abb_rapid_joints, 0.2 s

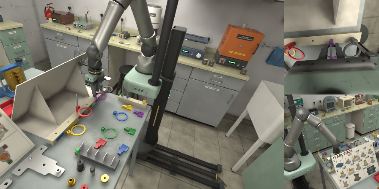R joints -64 26 2 121 -3 32 68, 217 391 79, 2 1 -100, 1 -100 -1, 24. Torso joints 569. Base. Camera -189 986 591, 18 -79 -58, -94 -32 14
MoveAbsJ [-64.3,25.9,2.1,121.4,-3.2,31.9,68.5], vmax, fine, tool0;
g_MoveTo 24.1;
Set_torso [568.8];
Set_base [0.0,0.0,0.0];

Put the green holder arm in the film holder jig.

MoveAbsJ [-66.0,22.0,2.5,121.9,-3.0,35.3,70.2], vmax, fine, tool0;
g_MoveTo 18.1;
Set_base [-0.2,0.0,0.0];
